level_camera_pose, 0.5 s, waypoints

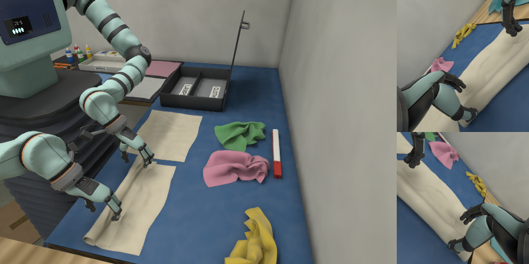R -229 482 347, -5 100 1, 97 5 -23, 48, tips 13 9 105, 18 70 105, 3 70 105. L -188 482 521, -5 100 1, -97 -5 23, 48, tips 13 -9 104, 18 -70 105, 4 -70 105. Base. Camera 527, 0 58 81, 100 0 0
R443620337495600501597505477048t500500500i500500500m500500500 L453620380495600501403495523048t500500500i500500500m500500500 B500500500

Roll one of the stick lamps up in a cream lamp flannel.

R441623337500600500597500477045t500501500i500497500m500498500 L452623380500600500403500524045t500498500i500502500m500502500
